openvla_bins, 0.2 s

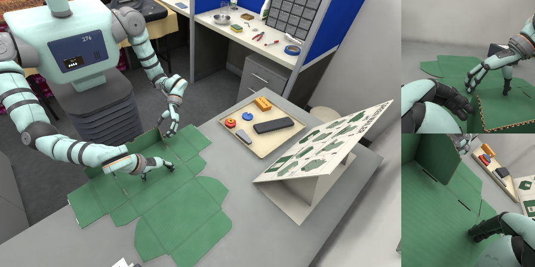R -154 144 733, -1 66 76, 88 -35 31, 81, tips 13 -8 103, 18 89 104, 4 90 105. L -154 -12 809, -65 76 7, -64 -59 49, 44, tips 12 -11 104, 18 -67 105, 3 -68 106. Base. Camera 1484, 3 -66 -75

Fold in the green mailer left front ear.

128 128 128 128 128 128 222 128 128 128 128 128 128 128 128 128 120 130 125 128 128 128 141 128 128 128 128 128 128 128 128 128 128 128 128
